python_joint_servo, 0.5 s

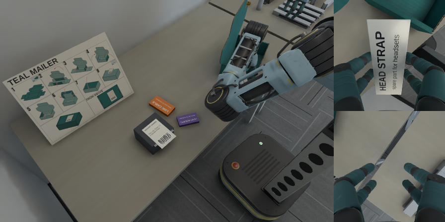R joints 12 58 -5 79 74 -83 40, 466 -471 873, 17 26 -95, 69 -72 -7, 52, tips 19 -34 131, 19 34 131, -19 34 131, -19 -34 131. L joints 27 36 -57 128 44 -108 118, 314 108 879, 0 1 -100, -67 -75 -1, 51, tips 19 32 130, 19 -35 131, -19 -35 131, -19 32 131. Torso joints 745. Base. Camera -49 789 1619, 46 -36 -81, -62 -78 -1
right.servo_j([0.203, 1.008, -0.094, 1.372, 1.284, -1.447, 0.690])
right.gripper.move(0.052)
right.move_thumb(0.019, -0.034, 0.131)
right.move_index(0.019, 0.034, 0.131)
right.move_middle(-0.019, 0.034, 0.131)
right.move_ring(-0.019, -0.034, 0.131)
left.servo_j([0.474, 0.628, -0.999, 2.234, 0.766, -1.877, 2.058])
left.gripper.move(0.051)
left.move_thumb(0.019, 0.032, 0.130)
left.move_index(0.019, -0.035, 0.131)
left.move_middle(-0.019, -0.035, 0.131)
left.move_ring(-0.019, 0.032, 0.131)
torso.move(0.745)
base.move(0.000, 0.000, 0.000)

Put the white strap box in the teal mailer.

right.servo_j([0.199, 1.010, -0.090, 1.375, 1.287, -1.448, 0.691])
left.servo_j([0.801, 0.235, -1.207, 1.755, 0.845, -1.797, 1.861])
left.gripper.move(0.036)
left.move_thumb(0.019, 0.018, 0.127)
left.move_index(0.019, -0.012, 0.126)
left.move_middle(-0.019, -0.011, 0.126)
left.move_ring(-0.019, 0.009, 0.125)
